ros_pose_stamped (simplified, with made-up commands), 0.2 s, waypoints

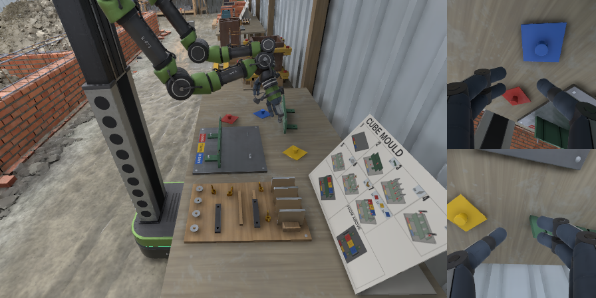R 628 -96 973, 23 11 -97, -26 96 5, 38, tips 0 -28 145, 12 27 146, -12 27 146. L 578 155 963, -31 0 -95, 43 -89 -14, 39, tips 0 28 145, 12 -27 147, -12 -27 147. Base. Camera 432 -1019 1500, -5 80 -60, 100 1 -6
right_pose: {position: {x: 0.6277, y: -0.0958, z: 0.9729}, orientation: {x: -0.129, y: 0.983, z: 0.039, w: 0.124}}
right_gripper: {position: 0.0381}
right_thumb: {thumb_x: 0.0000, thumb_y: -0.0279, thumb_z: 0.1454}
right_index: {index_x: 0.0115, index_y: 0.0275, index_z: 0.1464}
right_middle: {middle_x: -0.0115, middle_y: 0.0271, middle_z: 0.1463}
left_pose: {position: {x: 0.5780, y: 0.1551, z: 0.9628}, orientation: {x: -0.961, y: -0.228, z: 0.151, w: 0.036}}
left_gripper: {position: 0.0387}
left_thumb: {thumb_x: 0.0000, thumb_y: 0.0284, thumb_z: 0.1452}
left_index: {index_x: 0.0115, index_y: -0.0275, index_z: 0.1469}
left_middle: {middle_x: -0.0115, middle_y: -0.0273, middle_z: 0.1465}
base: {forward: 0.0000, left: 0.0000, turn_left: 0.000}

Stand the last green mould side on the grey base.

right_pose: {position: {x: 0.6496, y: -0.0649, z: 0.9700}, orientation: {x: -0.336, y: 0.935, z: 0.052, w: 0.103}}
right_gripper: {position: 0.0386}
right_thumb: {thumb_x: 0.0000, thumb_y: -0.0281, thumb_z: 0.1454}
right_index: {index_x: 0.0115, index_y: 0.0272, index_z: 0.1463}
right_middle: {middle_x: -0.0115, middle_y: 0.0281, middle_z: 0.1467}
left_pose: {position: {x: 0.6125, y: 0.1698, z: 0.9599}, orientation: {x: -0.893, y: -0.426, z: 0.145, w: -0.008}}
left_gripper: {position: 0.0391}
left_index: {index_x: 0.0115, index_y: -0.0276, index_z: 0.1468}
left_middle: {middle_x: -0.0115, middle_y: -0.0277, middle_z: 0.1464}
base: {forward: 0.0000, left: 0.0001, turn_left: 0.000}
